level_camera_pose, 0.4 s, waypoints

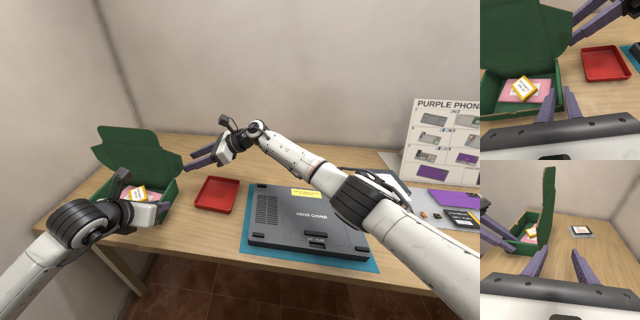R -169 395 499, -86 50 12, 14 0 99, 60. L -238 451 356, 10 71 70, 99 1 -14, 22. Base. Head -8 38. Camera 500, 0 61 79, 100 0 0
R458599375414550512514500599060 L440613339510571570599501486022 B500500500 E500500

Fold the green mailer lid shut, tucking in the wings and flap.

R457599374 L440613339510571570599501486008
